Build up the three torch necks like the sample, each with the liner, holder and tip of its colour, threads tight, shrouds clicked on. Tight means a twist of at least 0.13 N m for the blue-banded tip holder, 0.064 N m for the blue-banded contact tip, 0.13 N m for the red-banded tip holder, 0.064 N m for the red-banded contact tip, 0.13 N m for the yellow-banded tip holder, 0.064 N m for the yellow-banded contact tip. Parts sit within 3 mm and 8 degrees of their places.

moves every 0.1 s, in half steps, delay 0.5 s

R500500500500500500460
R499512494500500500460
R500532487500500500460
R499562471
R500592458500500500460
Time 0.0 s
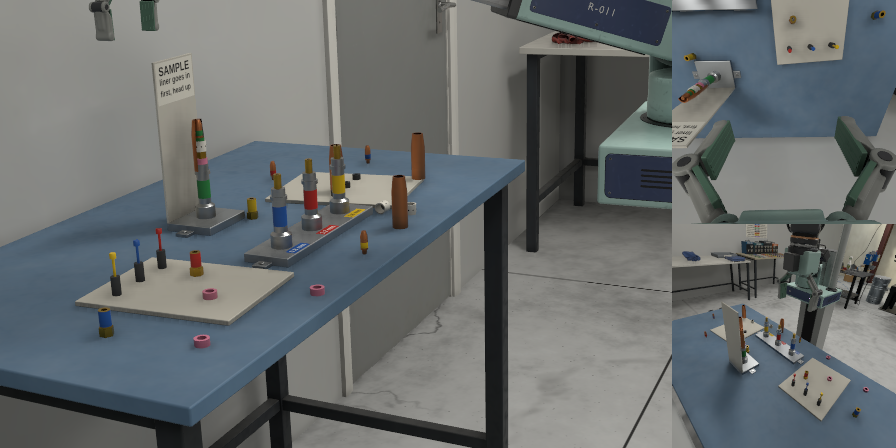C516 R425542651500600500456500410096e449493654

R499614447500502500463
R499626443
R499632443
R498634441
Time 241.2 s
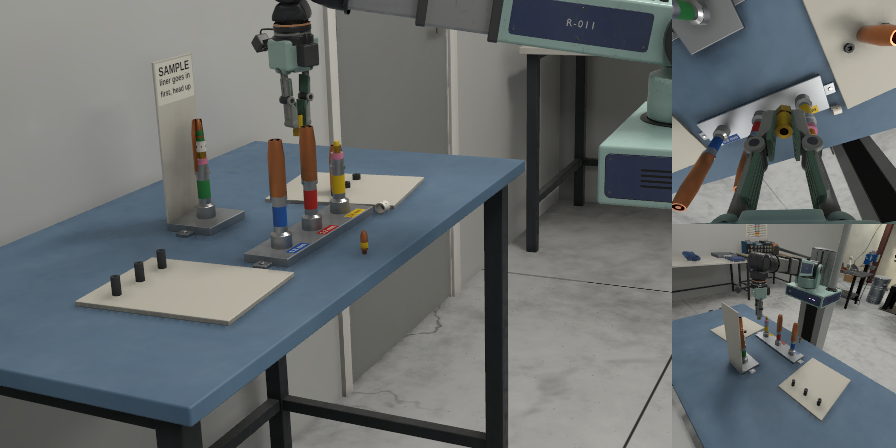C516 R489583705500600500558500581015e513531700

hold
hold
hold
R500506500
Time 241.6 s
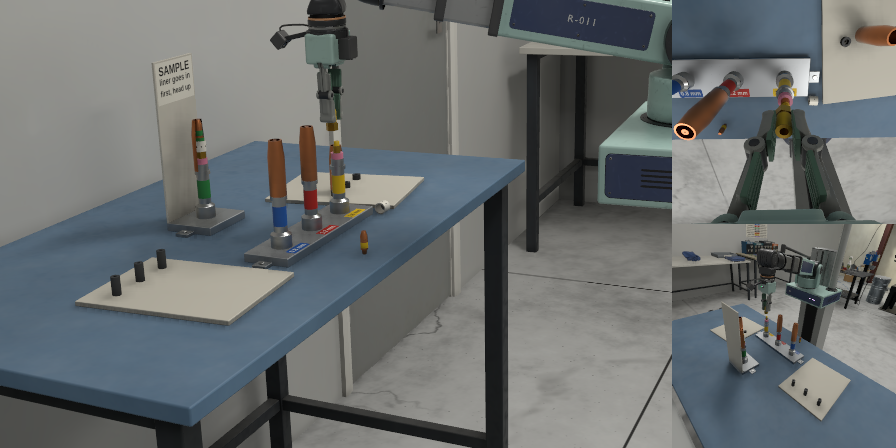C516 R498585703500600500540500591015e522533699

R500512500
R500516500
R502518499
R502518499
R500516500
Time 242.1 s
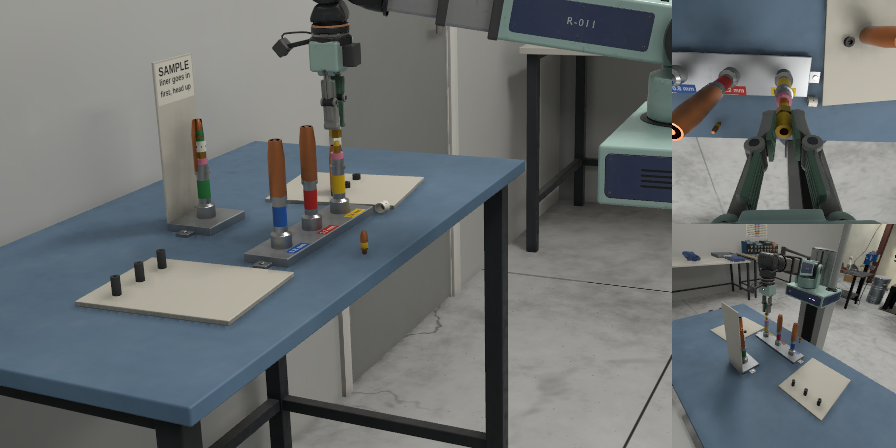C516 R498587703500600500539500592015e522534699

R500512500
hold
hold
hold
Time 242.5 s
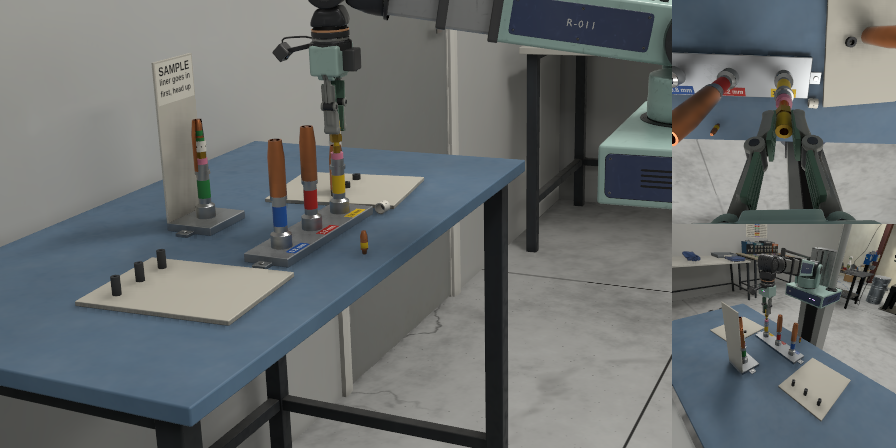C516 R498589703500600500539500592015e522537699

R500502500
R500504500
R500508500
R500510500
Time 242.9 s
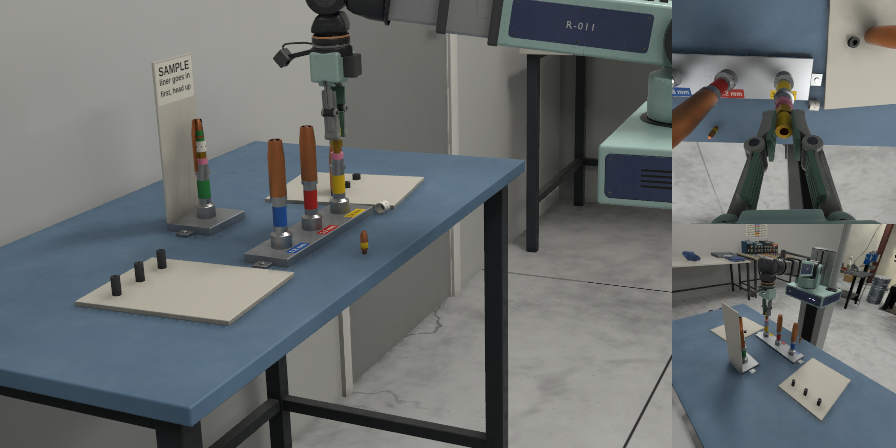C516 R498591703500600500539500592015e522538699

hold
hold
R500502500500546500500
R500502500500592500500
R500502500500628500500
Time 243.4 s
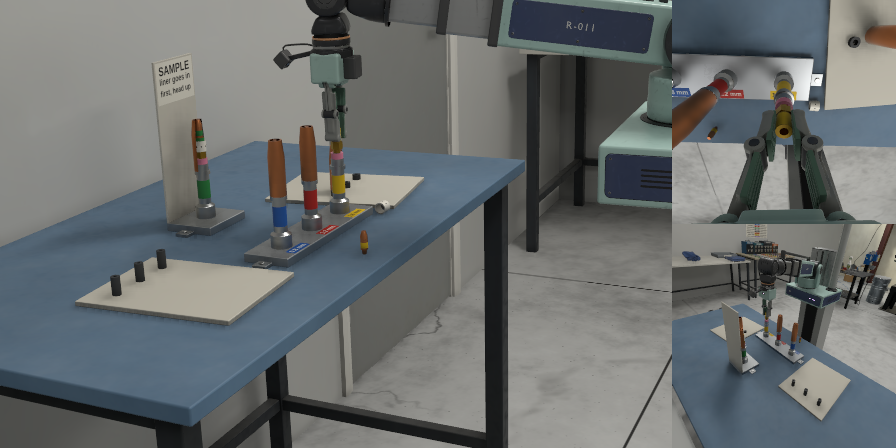C516 R498592703500600500539500592015e522539699

R500502500500642500500
R500502500500646500500
R500502500500646500500
R500502500500648500500
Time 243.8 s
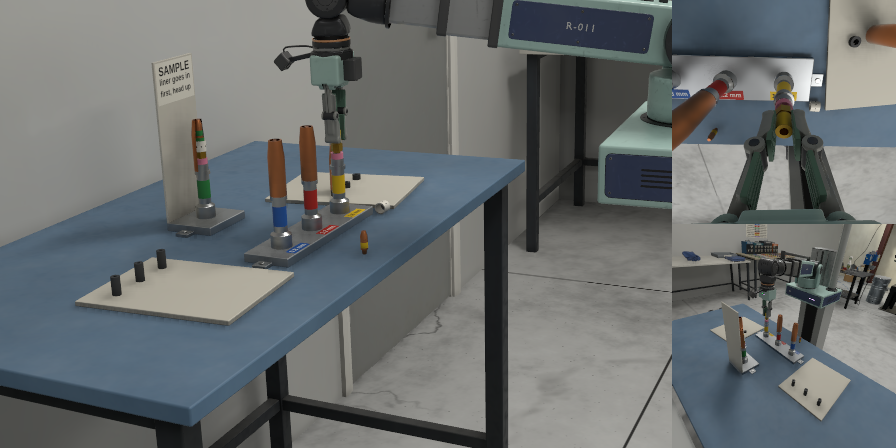C516 R498592703500600500550500587015e523539699

R500502500500648500500
R500502500500648500500
R500502500502648499500
R500502500502648499500
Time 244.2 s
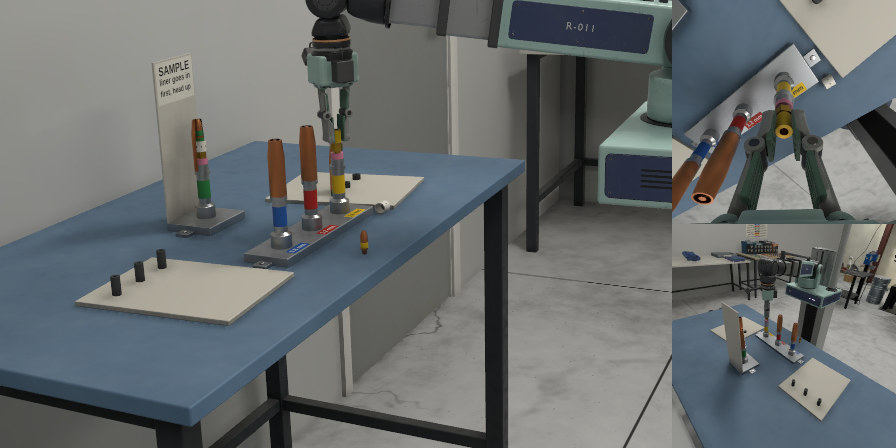C516 R498592703500600500596500527015e523539699

R500502500500648500500
R500502500500648500500
R500502500500648500500
R500502500500648500500
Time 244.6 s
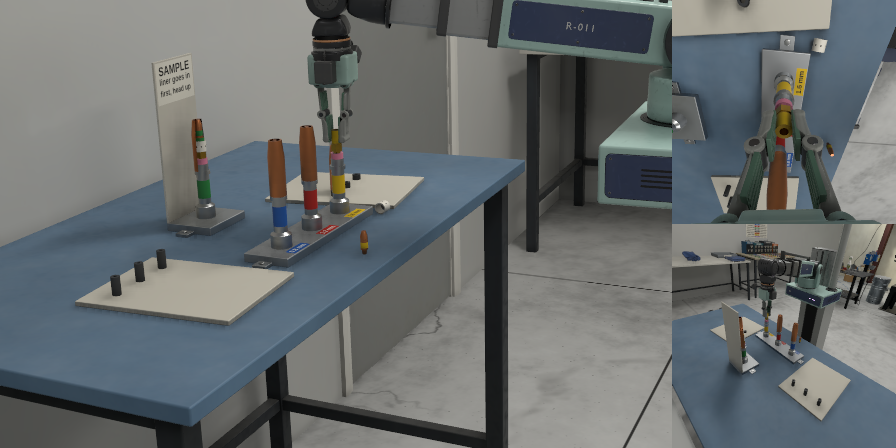C516 R498593703500600500585500447015e523539699

R500502500500648500500
R500502500500648500500
R500502500500648500500
R500502500500648500500
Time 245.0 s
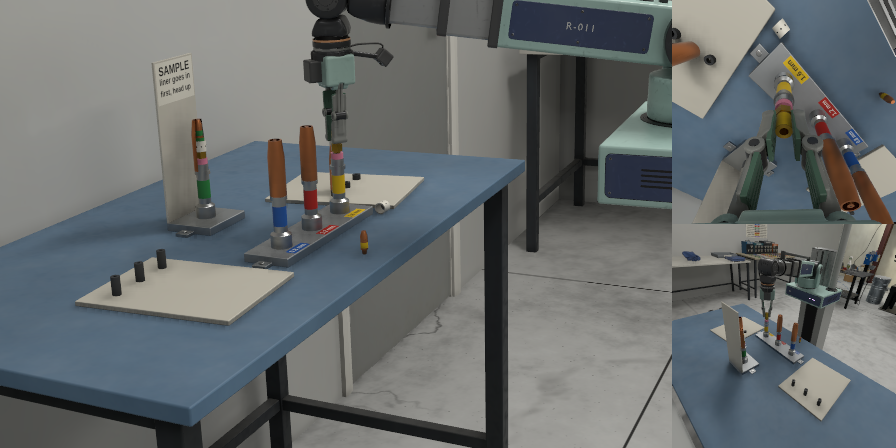C516 R498593703500600500518500402015e523539699

R500502500500648500500
R500502500500648500500
R500502500500648500500
R500502500500646500500
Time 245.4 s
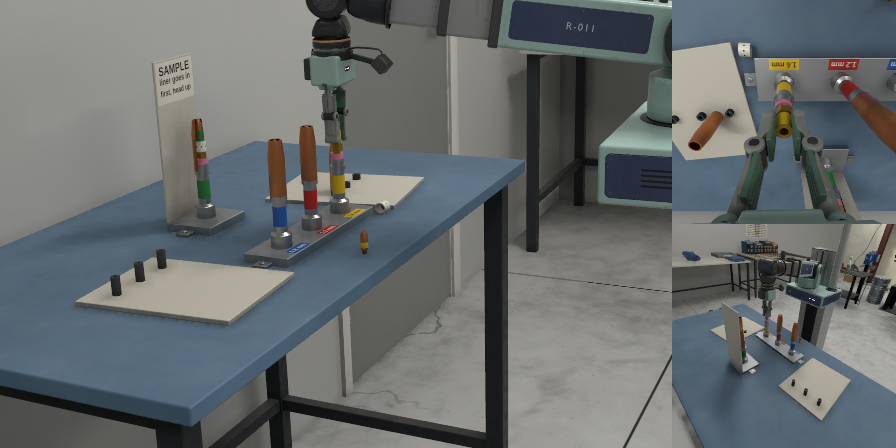C516 R498593703500600500432500427015e523539699

R500502500500646500500
R500502500500646500500
R500500500500648500500
R500500500500648500500
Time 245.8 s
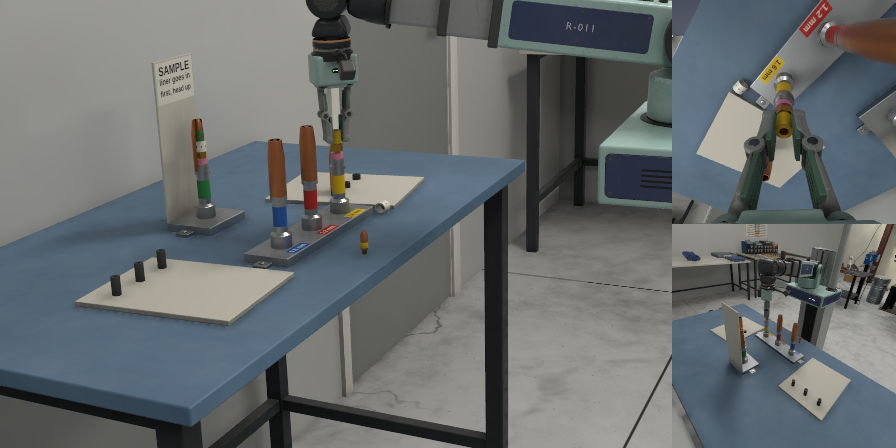C516 R498593703500600500400500491015e523539699

R500500500500640500500
R500500500500600500500
R500500500500556500500
hold
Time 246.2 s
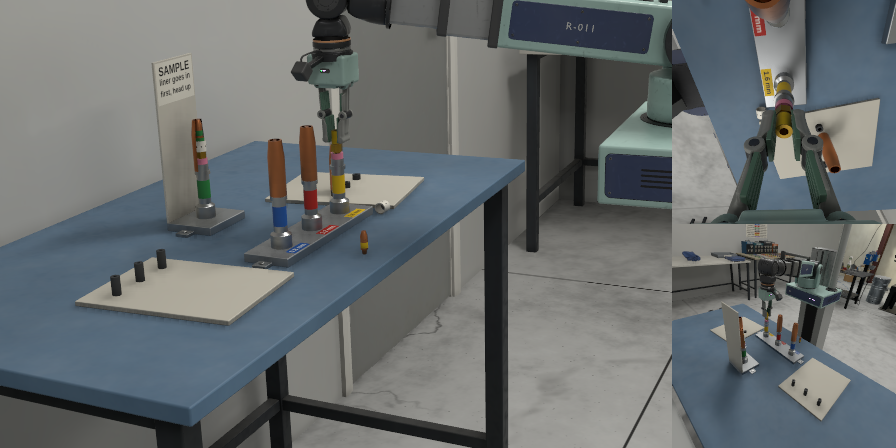C516 R498593703500600500426500567015e523539699

hold
hold
hold
R500500500500500500510
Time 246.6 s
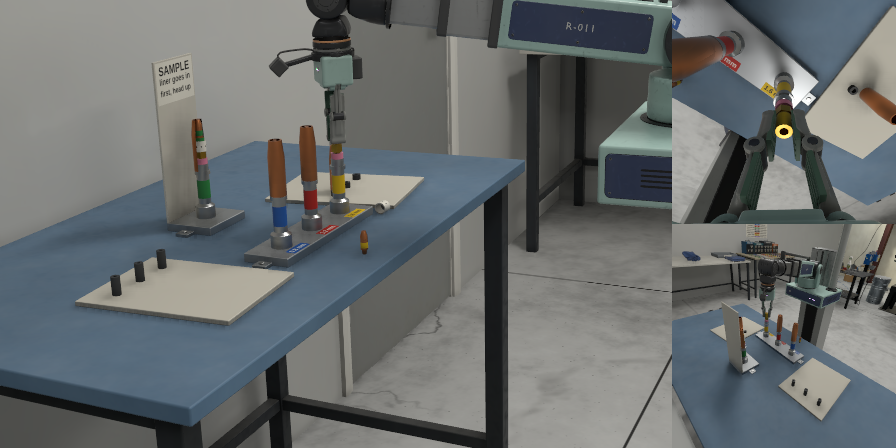C516 R498593703500600500487500599015e523539699

R500500500500500500508
hold
hold
R500500500500476500500
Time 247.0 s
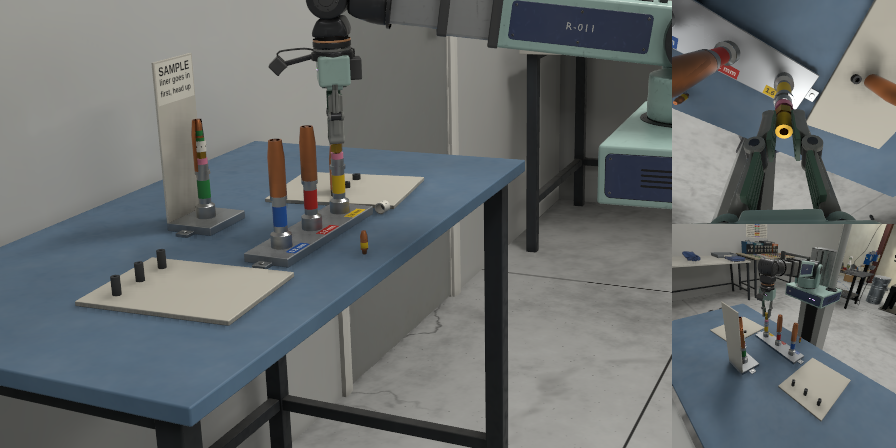C516 R498593703500600500492500600015e523539699

R500500500500432500500
R500500500500390500500
R500500500500366500500
R500500500500358500500
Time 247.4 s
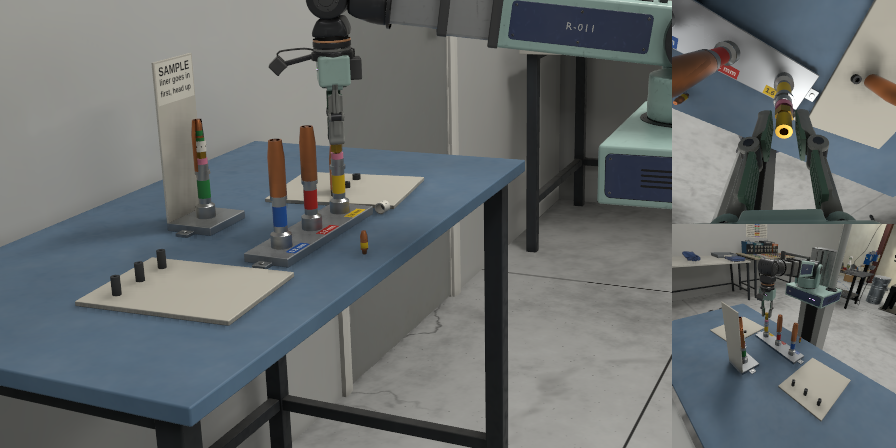C516 R498593703500600500493500600023e523539699

R500500500500354500500
R500500500500354500500
R500500500500354500500
R500500500500354500500
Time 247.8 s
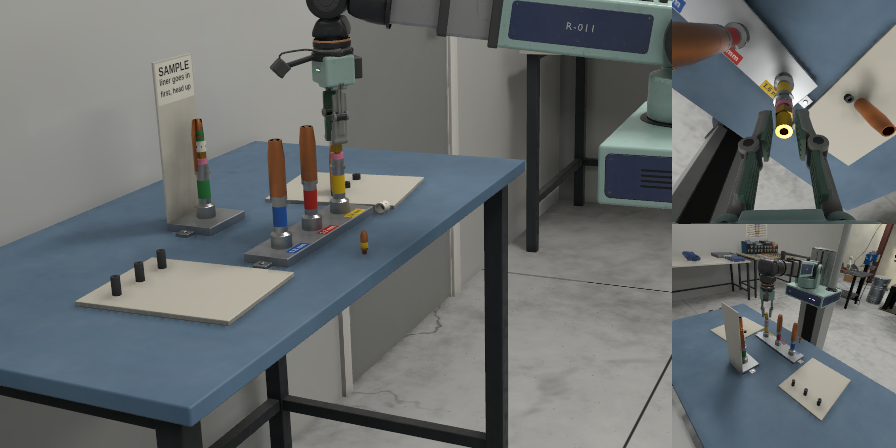C516 R498593703500600500446500584023e523539699

R500500500500354500500
R500500500502354499500
R500500500502352499500
R500500500500352500500
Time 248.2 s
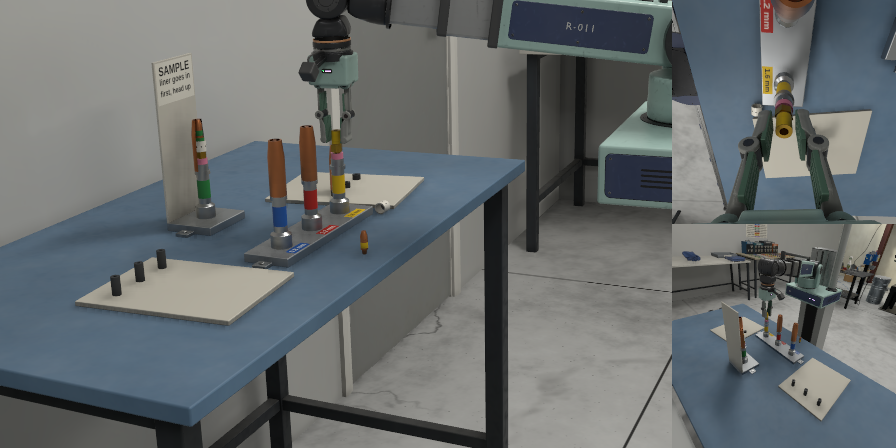C516 R498593703500600500402500518023e523539699

R500500500499352498500
R500500500499354498500
R500502500500354500500
R500502500500354500500
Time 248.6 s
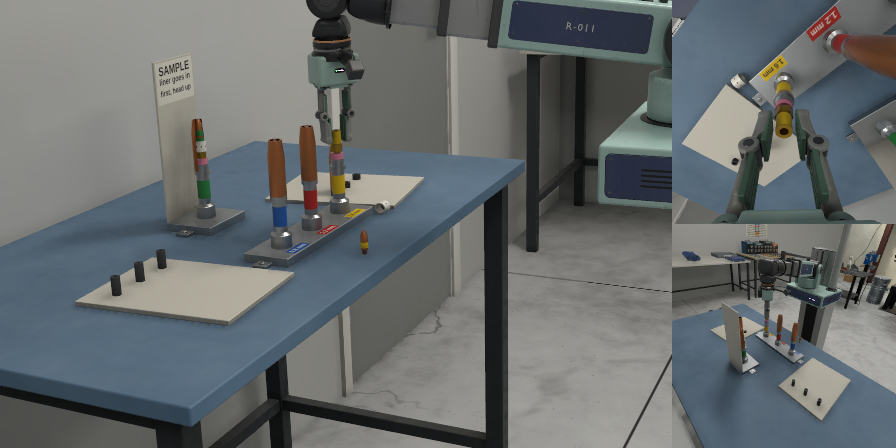C516 R498593703500600500420500440023e523539698

R500500500500354500500
R498500501500352500500
R500500500500352500500
R500500500500352500500
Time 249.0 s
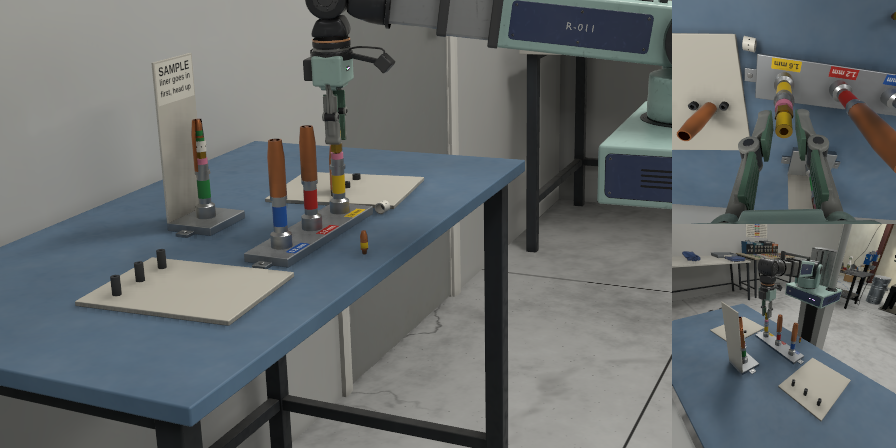C516 R498593703500600500491500400023e523539699

R500500500500354500500
R500500500500354500500
R500500500500354500500
R500500500500354500500
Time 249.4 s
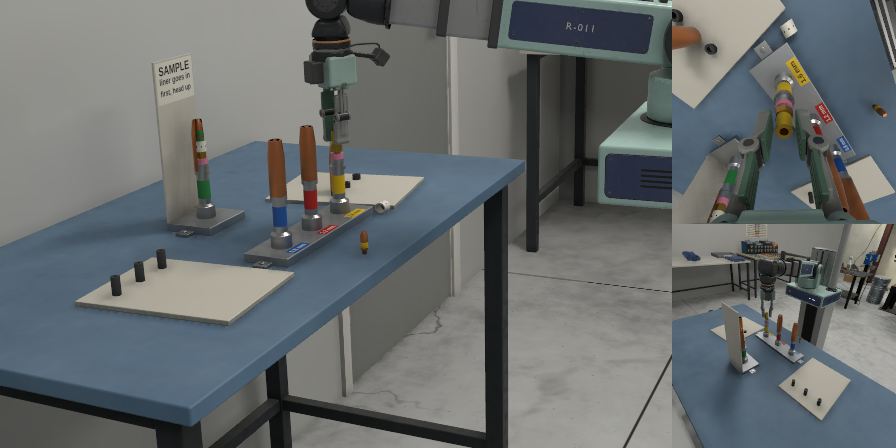C516 R498593703500600500568500426023e523539699

R500500500500354500500
R500500500500354500500
R500500500500352500500
R500500500500378500500
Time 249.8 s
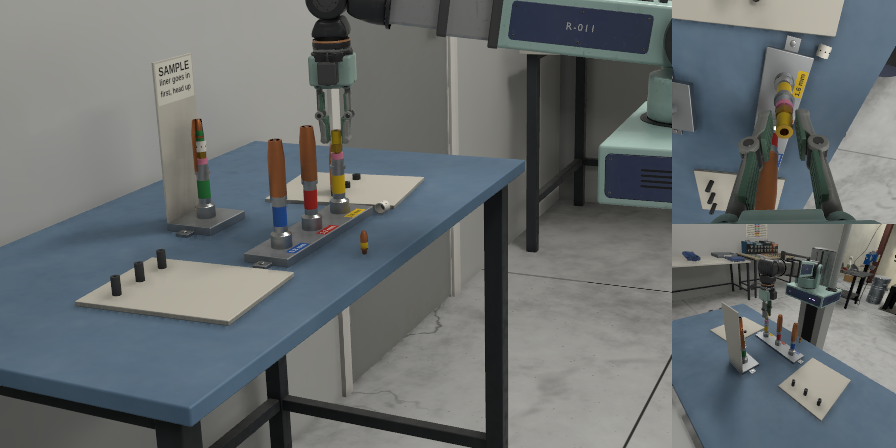C516 R498593703500600500600500500023e523539699

R500500500500422500500
hold
hold
R500500500500496500485
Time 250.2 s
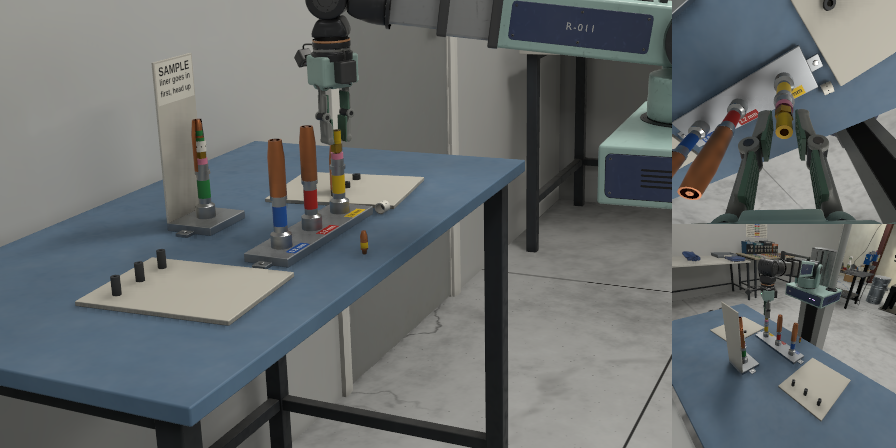C516 R498593703500600500568500574023e523539699

hold
hold
hold
hold
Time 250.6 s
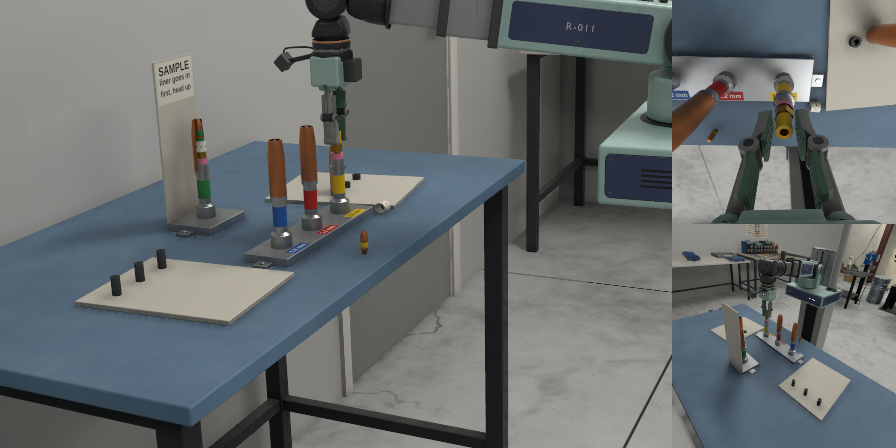C516 R498593703500600500539500592023e523539699

hold
R500500500500526500500
R500500500500570500500
R500500500500610500500
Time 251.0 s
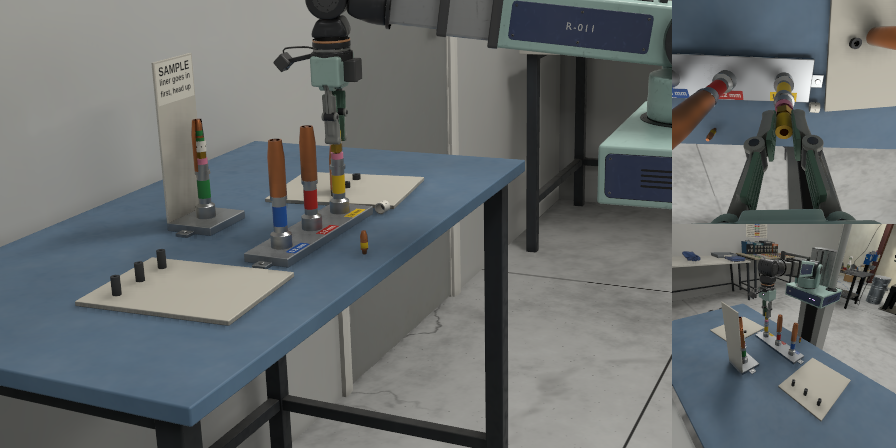C516 R498593703500600500539500592015e523539699

R500500500500634500500
R500500500500642500500
R500500500500644500500
R500500500500646500500
R500500500500646500500
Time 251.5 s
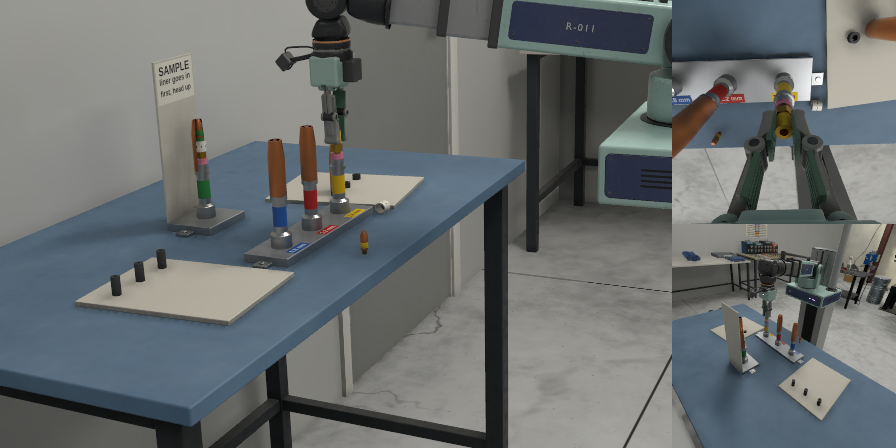C516 R498593703500600500557500582015e523539699

R500500500500646500500
R500500500500646500500
R500500500500648500500
R500498500500648500500
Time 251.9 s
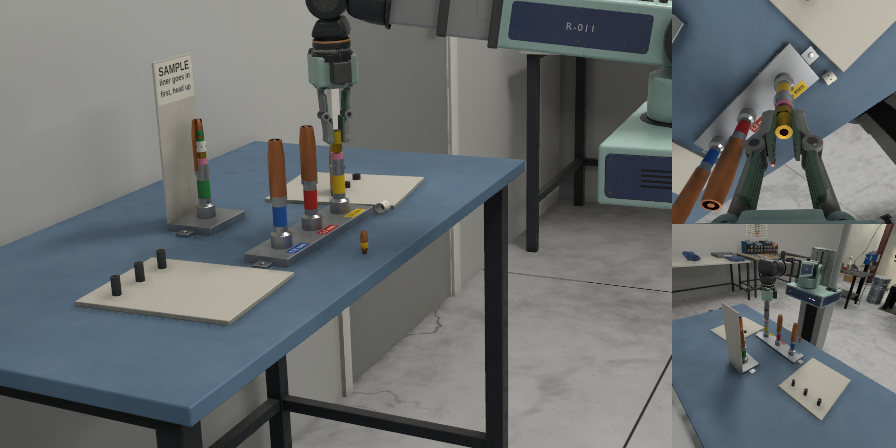C516 R498593703500600500599500517015e523539699

R500498500500648500500
R500498500500646500500
R498498501500646500500
R498498501500646500500
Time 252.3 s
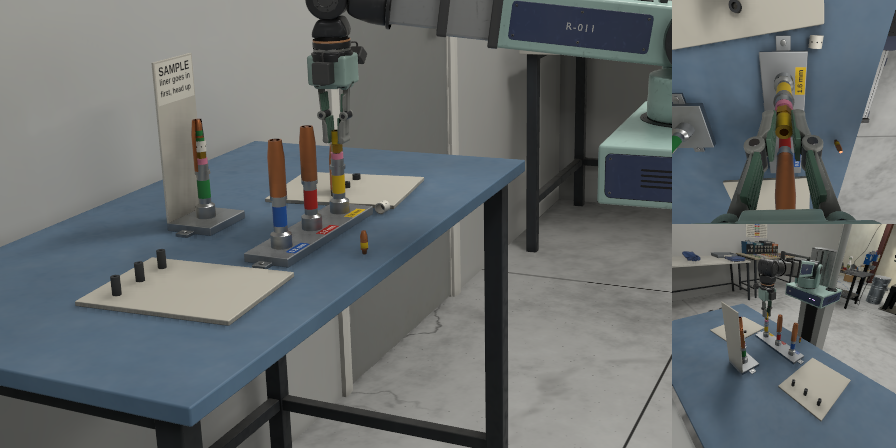C516 R498593703500600500579500439015e523539699

R498498501502648499500
R498498501502648499500
R498498501500648500500
R498498501501646502500
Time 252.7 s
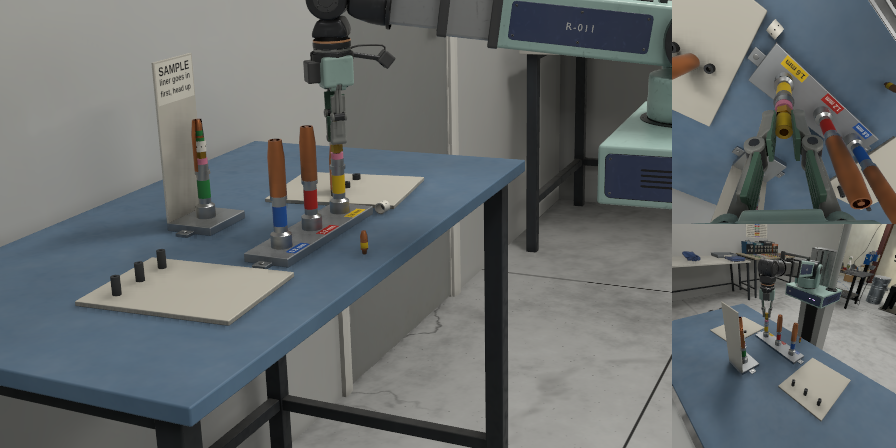C516 R498593703500600500508500400015e523539699

R498498501501646502500
R498498501501646502500
R498498501500648500500
R500498500500648500500
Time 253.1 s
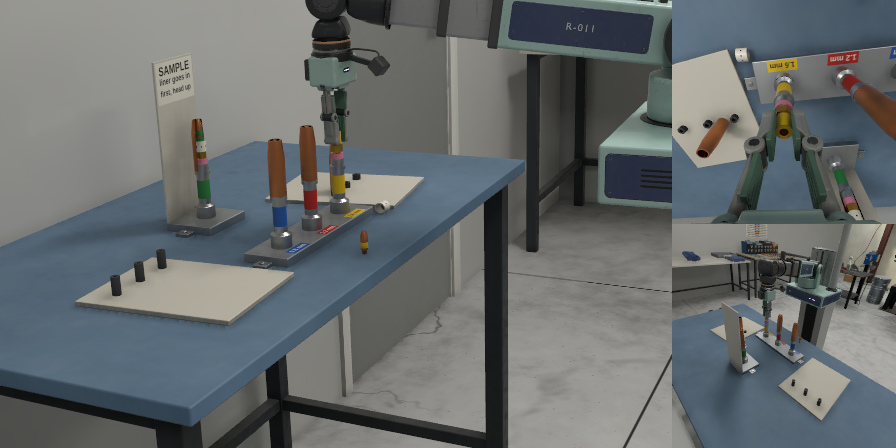C516 R498593703501600500431500427015e522540699

R500498500500648500500
R500498500500646500500
R500498500502646499500
R500498500502646499500
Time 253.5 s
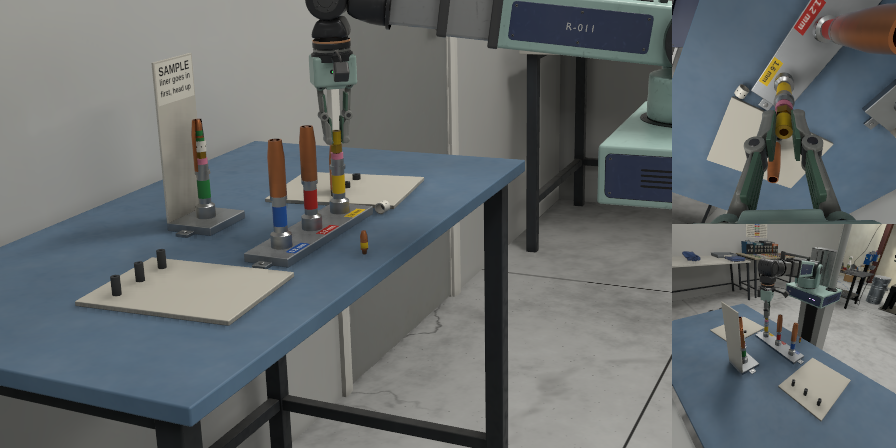C516 R498593703500600500401500512015e523540699

R500498500502622499500
R500498500500578500500
hold
hold
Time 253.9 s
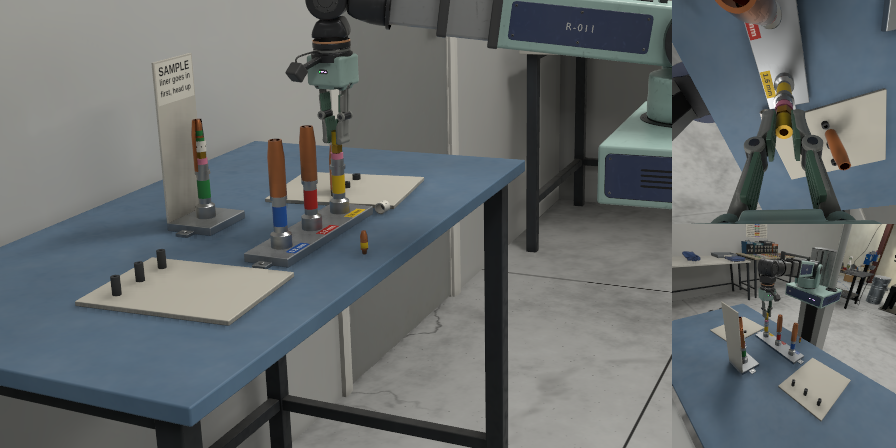C516 R498593703500600500434500575015e523540699

hold
hold
R500498500501500502510
R500498500501500502508
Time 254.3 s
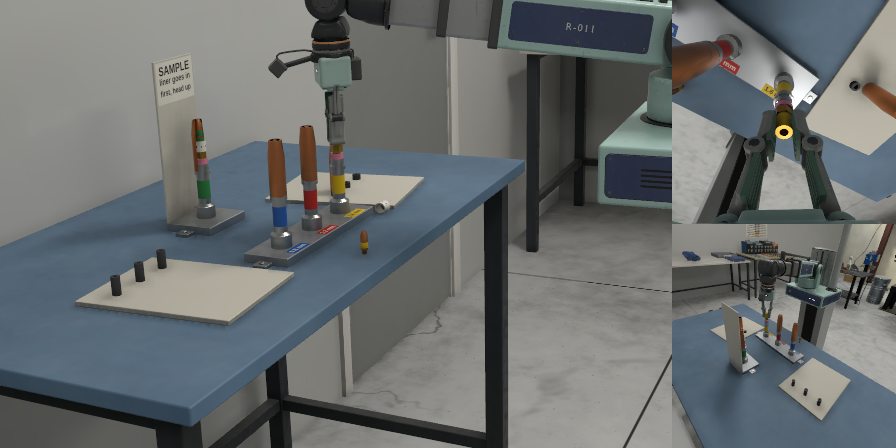C516 R498593703501600500490500599015e522540699

hold
hold
R500500500500494500500
R500500500500454500500
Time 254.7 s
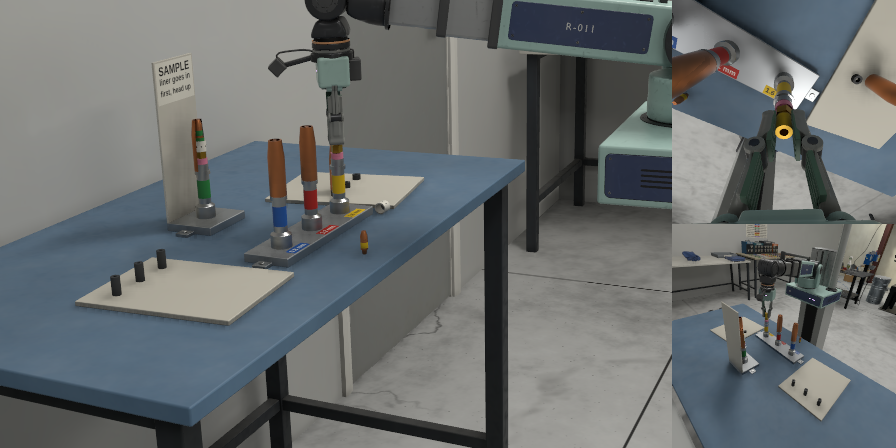C516 R498593703500600500492500600016e522540699

R500500500499410498500
R500500500499376498500
R500500500500360500500
R500500500500356500500
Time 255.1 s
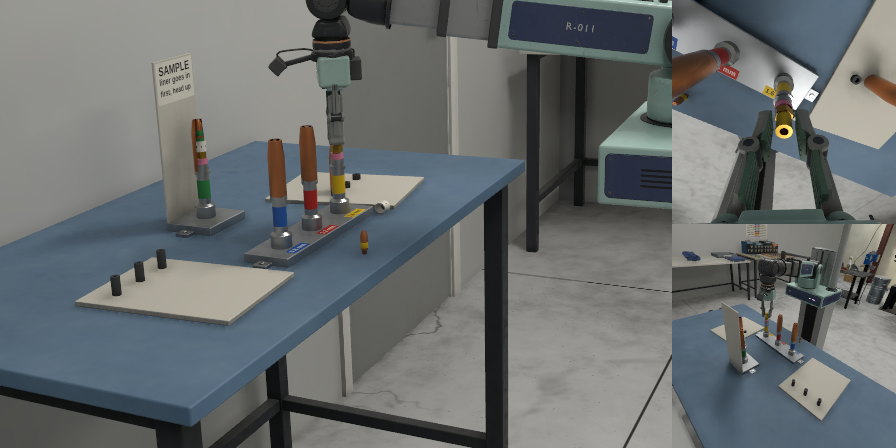C516 R498593703500600500492500600023e523539698

R500500500500354500500
R500500500500354500500
R500500500500354500500
R500500500500354500500
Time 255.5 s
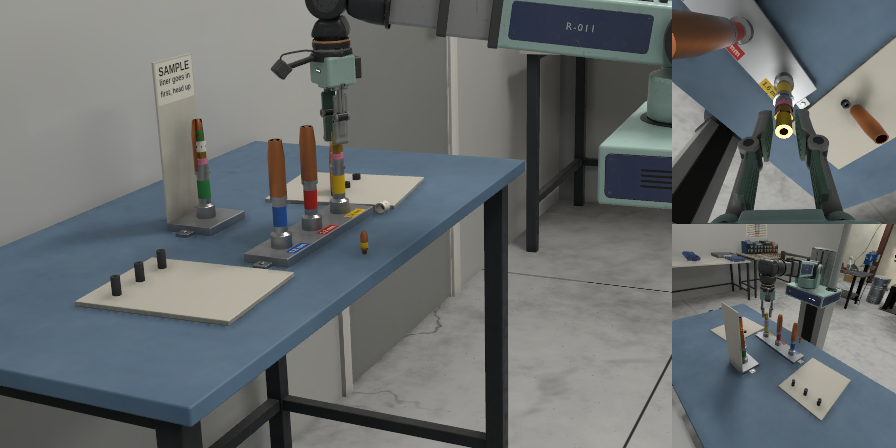C516 R498593703500600500438500579023e522539699

R500500500500354500500
R500500500500352500500
R500500500500352500500
R500500500500352500500
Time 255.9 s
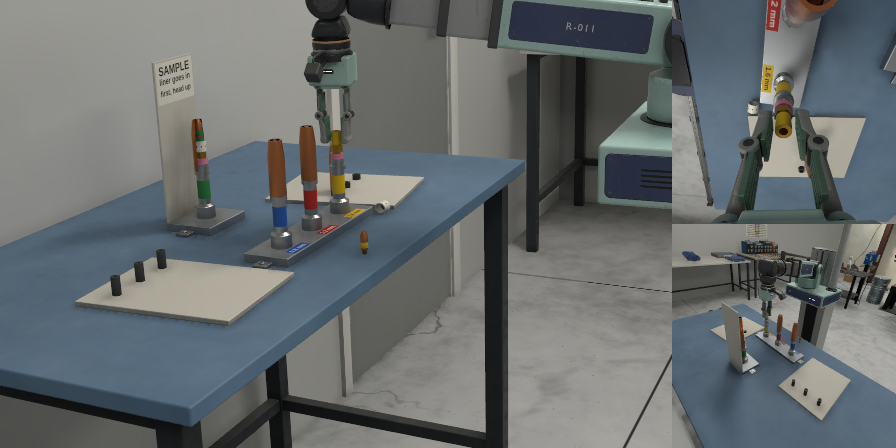C516 R498593703500600500400500508023e523539699

R500500500500354500500
R500500500502354499500
R500500500502354499500
R500500500502352499500
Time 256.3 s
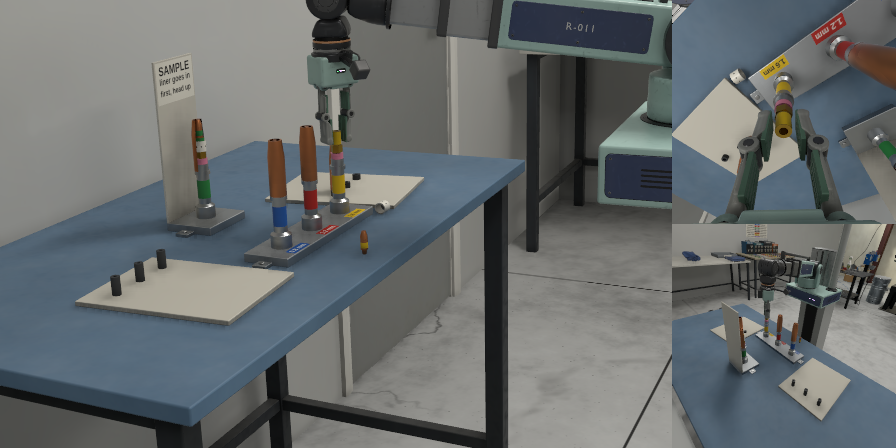C516 R498593703500600500427500432023e523539699

R500500500499352498500
R500500500499354498500
R500500500499354498500
R500500500500354500500
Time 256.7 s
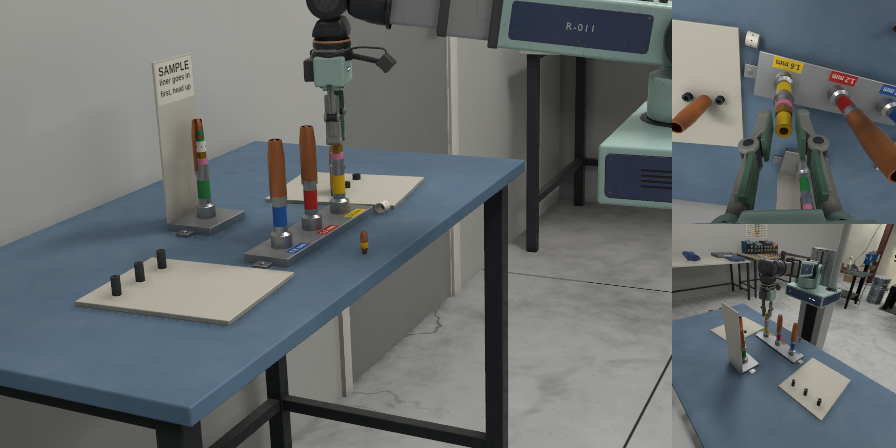C516 R498593703500600500501500400023e523539698

R500500500500352500500
R500500500500354500500
R500500500500354500500
R500500500500354500500
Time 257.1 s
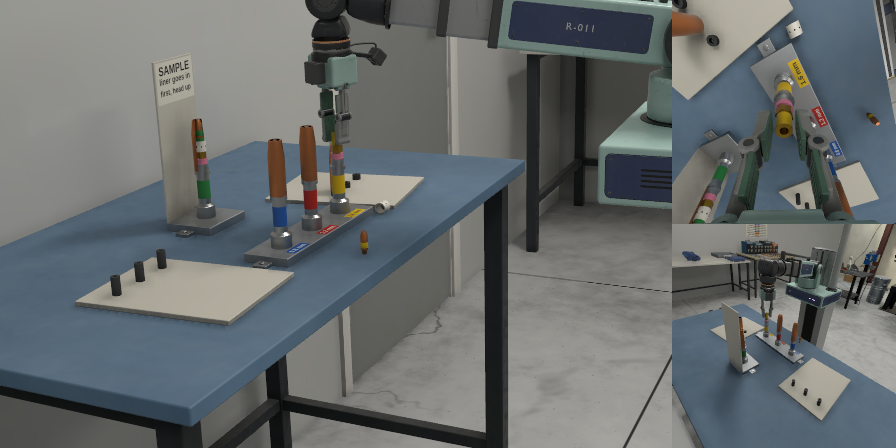C516 R498593703500600500581500442023e522539699

R500500500500352500500
R500500500500352500500
R500500500500360500500
R500500500500400500500
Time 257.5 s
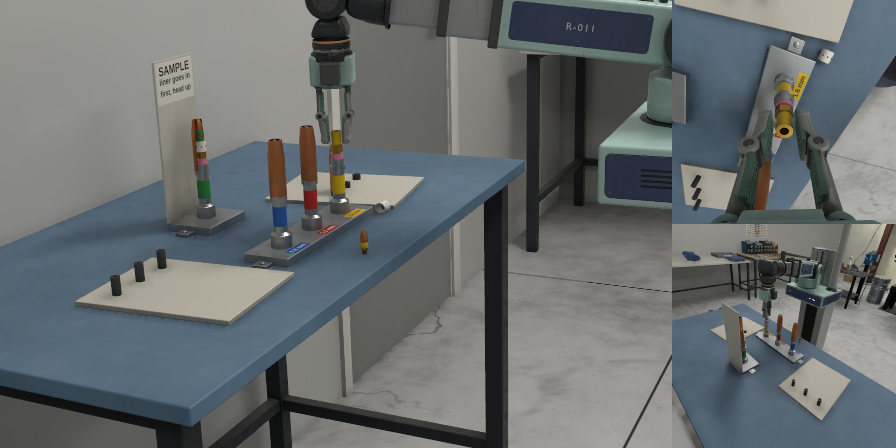C516 R498593703500600500599500510023e522539698

R500500500500444500500
hold
R500500500500494500485
hold
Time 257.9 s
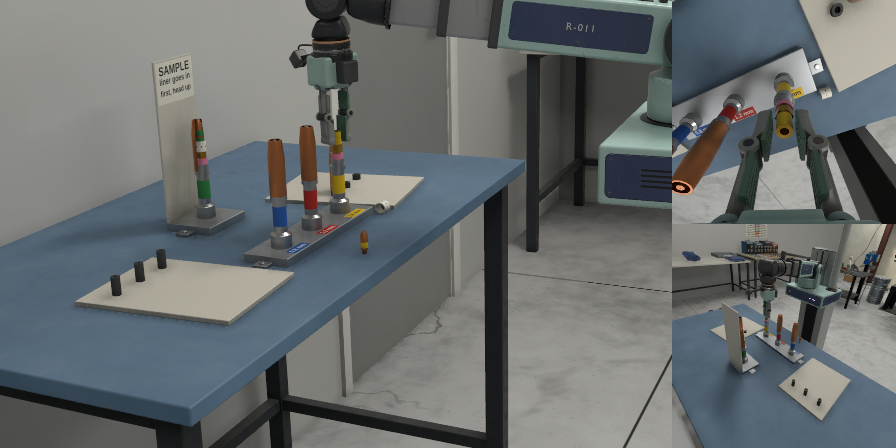C516 R498593703500600500560500580023e523539698

hold
hold
R500500500500508500500
R500500500500546500500
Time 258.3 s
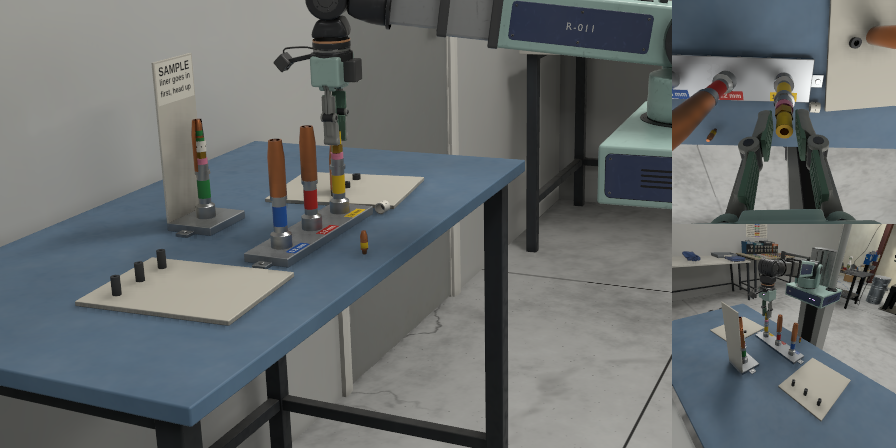C516 R498593703500600500539500592023e523539698

R500500500500590500500
R500500500500624500500
R500498500500640500500
R500498500500644500500
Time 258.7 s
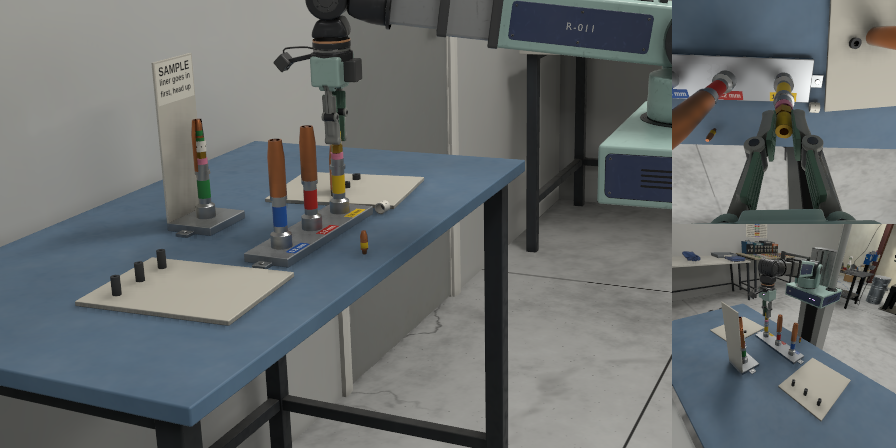C516 R498593703500600501541500591015e523539698

R500498500500646500500
R500498500500646500500
R500498500501646502500
R500498500501646502500
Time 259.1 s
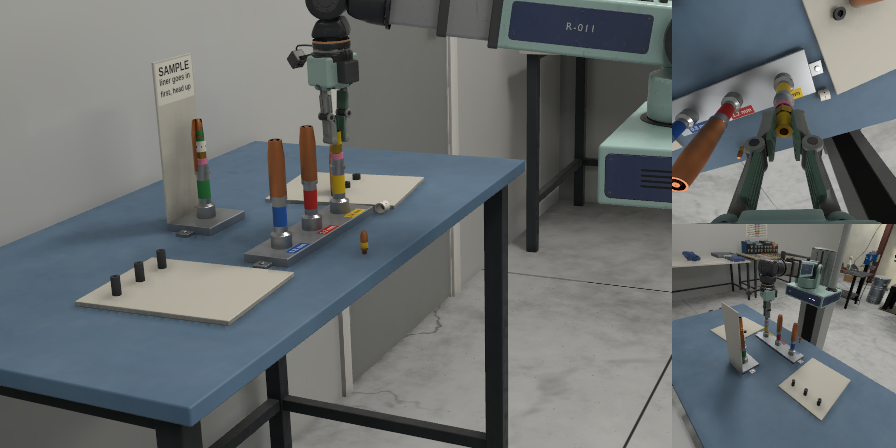C516 R498593703500600500589500546015e523539698

R500498500501648502500
R500498500500648500500
R500498500500648500500
R500498500500646500500
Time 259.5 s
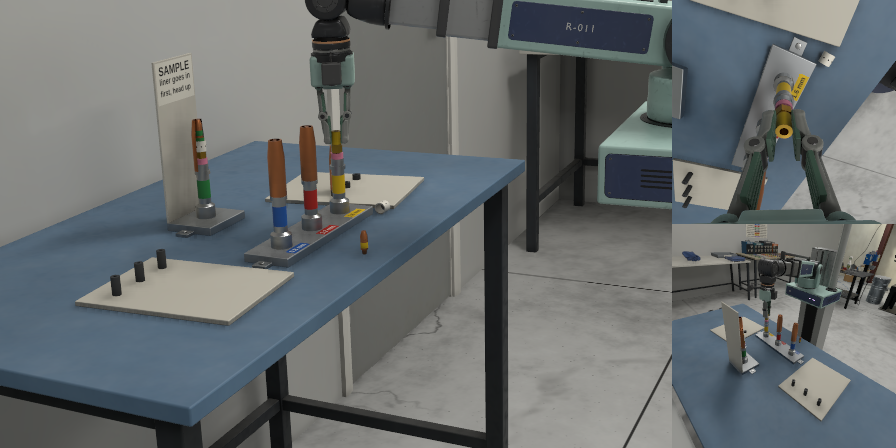C516 R498593703500600500597500476015e522539699

R498498501500646500500
R498498501500646500500
R498498501501648502500
R498498501501648502500
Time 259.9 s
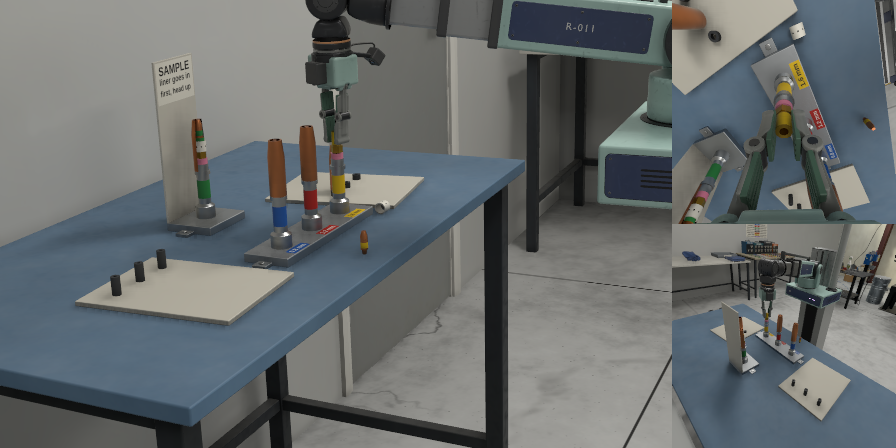C516 R498593703500600500547500412015e523540699

R498498501501648502500
R498498501500646500500
R498498501500646500500
R498498501500646500500
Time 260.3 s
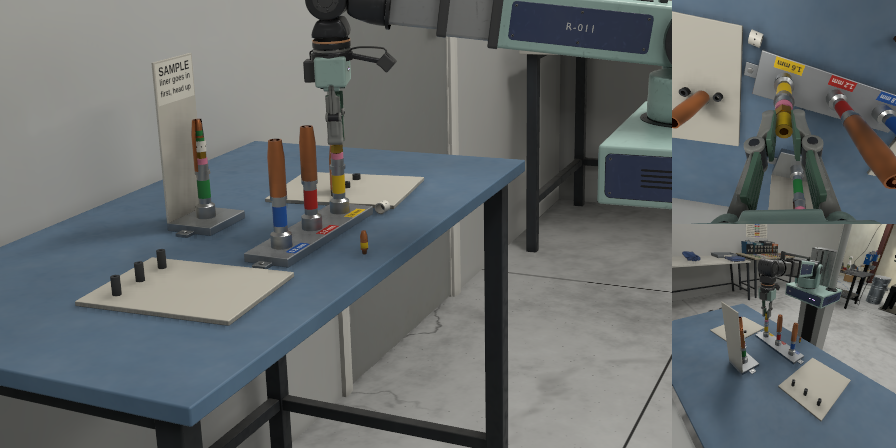C516 R498593703500600500457500410015e523540699

R498498501500648500500
R500498500500648500500
R500498500502648499500
R500498500502646499500
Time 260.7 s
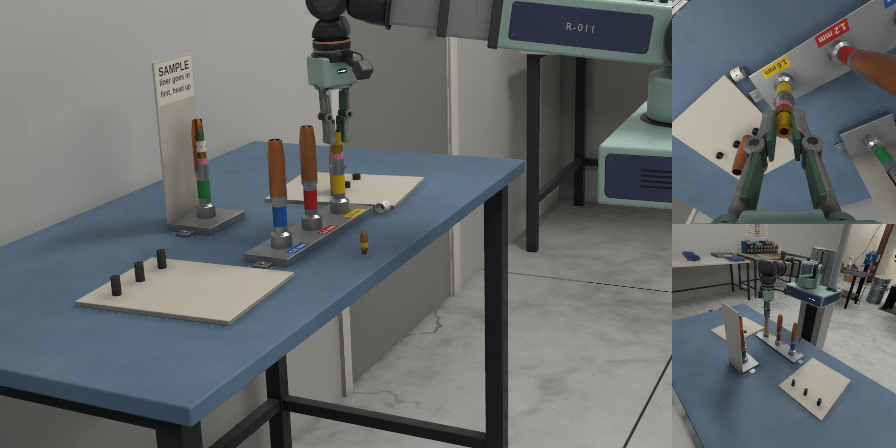C516 R498593703500600500404500470015e523540699

R500498500502646499500
R500498500501646502500
R500498500501640502500
R500498500501602502500
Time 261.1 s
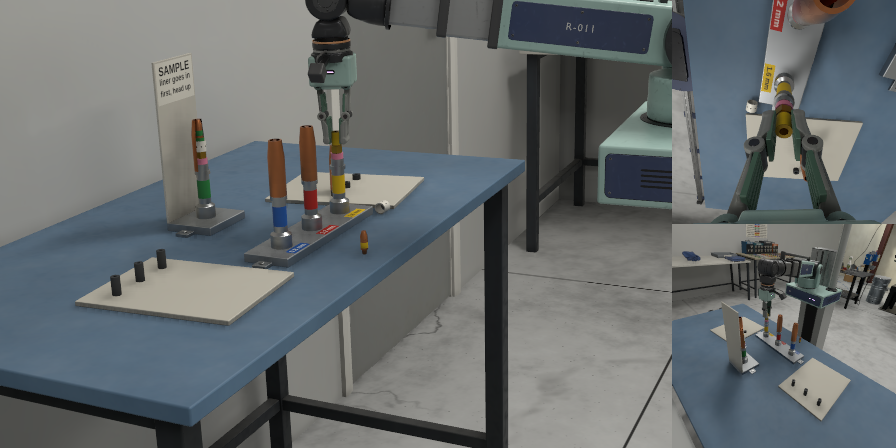C516 R498593703500600500409500542015e523540699

hold
R500496500500522500500
hold
hold
